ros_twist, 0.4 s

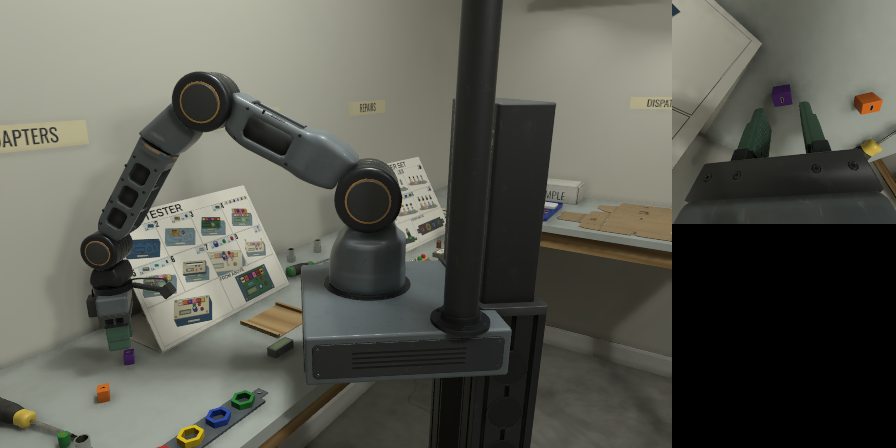R 538 -70 56, -1 0 -100, -23 97 1, 38. Base. Camera 184 841 540, -8 -96 -28, -100 8 -1

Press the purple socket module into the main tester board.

twist: {linear: {x: -0.002, y: -0.001, z: -0.026}, angular: {x: 0.00, y: 0.00, z: -0.02}}
gripper: {position: 0.038}
cmd_vel: {linear: {x: 0.000, y: 0.000}, angular: {z: 0.000}}
